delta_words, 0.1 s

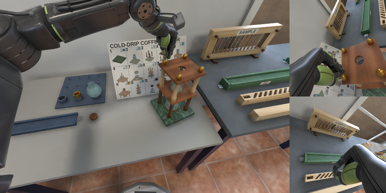R 490 210 410, 0 100 -1, 37 1 93, 0, tips 14 41 123, 18 52 126, 7 44 68, -10 41 61, -22 40 55. L 81 274 446, 5 100 5, -69 7 -72, 0, tips 15 -45 123, 24 -49 125, 6 -51 124, -10 -40 64, -21 -39 58. Base. Camera 1303, 0 75 66, 100 0 0

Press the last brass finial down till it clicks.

R right 0 tipaway 0t501503499i500497499m500500500r500500500l500500500 L down 1t501498499i499501500m501500501r500500497l501499498 B500500500
